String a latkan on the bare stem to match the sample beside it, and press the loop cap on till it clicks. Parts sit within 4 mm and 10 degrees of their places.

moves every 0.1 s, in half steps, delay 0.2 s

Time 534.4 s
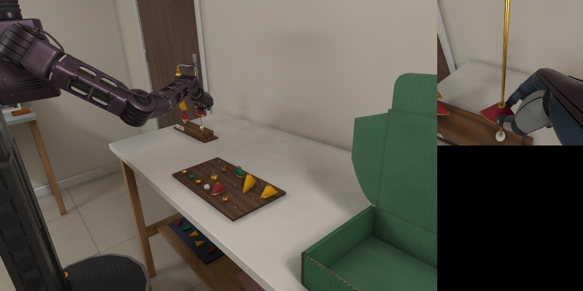C522 R475584559470581549583498555005t513527604i513551605m506538552r492536547l482535543e436552465

R498522500
hold
hold
R498498501
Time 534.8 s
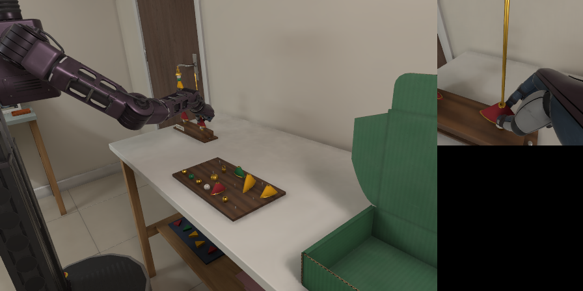C522 R475594559470581549583498555005t513527604i513551605m506538552r492536547l482535543e434555467

hold
Rt500506498i501493498
Rt501500500i500499500
Rt500498500i500502500
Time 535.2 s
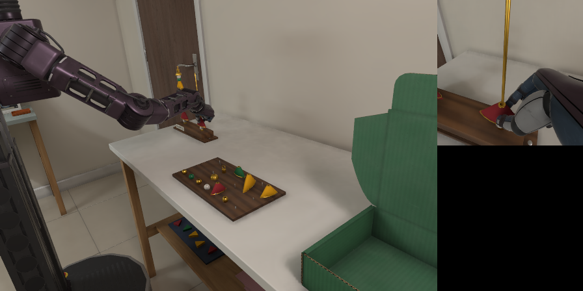C522 R475594559470581550584498555005t513527604i513551605m506538552r492536547l482535543e434555467

Rt500496500i500504500
Rt500494500i500506500m500500502r500500501l500500501
Rm500497504r500499504l501498502
Rt500497500m500498506r500499503l500498505
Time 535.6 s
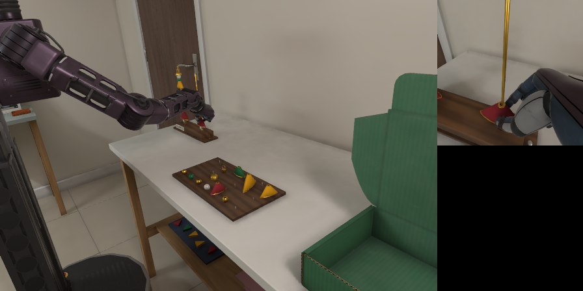C522 R475594559470581550584498555008t513525605i513554605m506538552r492536547l482535543e434555467

Rm500499506r500499505l500499503
Rm500501505r500499504l500500502
Rm500500502r500499504l500500501
R503496495m500500502r500500502l500500501
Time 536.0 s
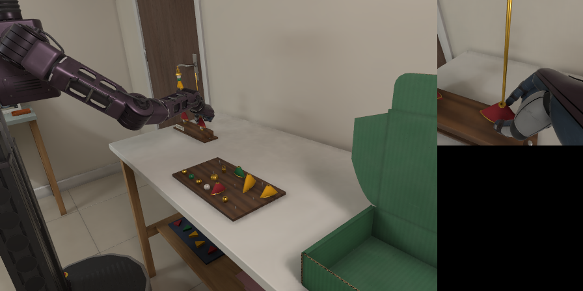C522 R475594559470581550584498555014t513520605i513559606m506536559r492535552l482533547e434555467

R511490480t500501500m499500502l500500501
R521484460r500500501l500500501
R528480439m500501501l500500501
R524482422500498500500l500500501
